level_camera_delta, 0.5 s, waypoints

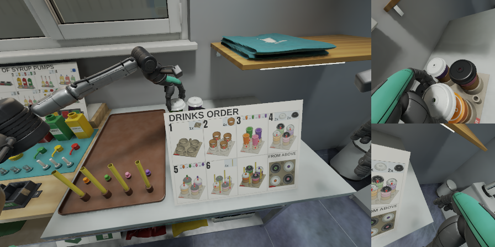R 370 248 182, 0 100 0, 68 0 74, 96, tips 15 -12 123, 21 106 124, 4 106 125, -13 107 122, -28 104 102. L -55 295 493, 1 100 0, -52 1 -85, 72, tips 16 -4 125, 24 -91 125, 7 -91 125, -10 -41 59, -22 -41 53. Base. Camera 483, -3 64 77, 100 4 0

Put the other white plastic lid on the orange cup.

R500500500 L500553498502500503486t500494500i500503500m500503500r500500500l500500500 B500500500
